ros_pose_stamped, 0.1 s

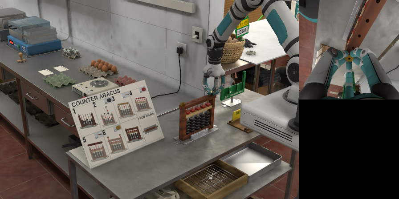R 625 -136 208, 0 0 -100, 88 -48 0, 18, tips 0 -17 145, 16 -5 145, 11 14 146, -10 14 145, -16 -5 145. Base. Camera -635 1212 987, 73 -55 -41, -61 -79 0
pose: {position: {x: 0.6252, y: -0.1355, z: 0.2079}, orientation: {x: -0.861, y: -0.509, z: 0.001, w: 0.001}}
gripper: {position: 0.0185}
thumb: {thumb_x: 0.0000, thumb_y: -0.0166, thumb_z: 0.1454}
index: {index_x: 0.0162, index_y: -0.0049, index_z: 0.1452}
middle: {middle_x: 0.0108, middle_y: 0.0142, middle_z: 0.1457}
ring: {ring_x: -0.0102, ring_y: 0.0139, ring_z: 0.1453}
little: {little_x: -0.0164, little_y: -0.0050, little_z: 0.1452}
base: {forward: 0.0000, left: 0.0000, turn_left: 0.000}

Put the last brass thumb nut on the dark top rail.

pose: {position: {x: 0.6252, y: -0.1359, z: 0.2070}, orientation: {x: -0.953, y: -0.303, z: 0.001, w: 0.001}}
gripper: {position: 0.0034}
thumb: {thumb_x: 0.0000, thumb_y: -0.0054, thumb_z: 0.1389}
index: {index_x: 0.0006, index_y: -0.0010, index_z: 0.1360}
middle: {middle_x: -0.0024, middle_y: -0.0009, middle_z: 0.1337}
ring: {ring_x: -0.0008, ring_y: 0.0016, ring_z: 0.1373}
little: {little_x: -0.0006, little_y: 0.0026, little_z: 0.1347}
base: {forward: 0.0001, left: 0.0000, turn_left: 0.000}
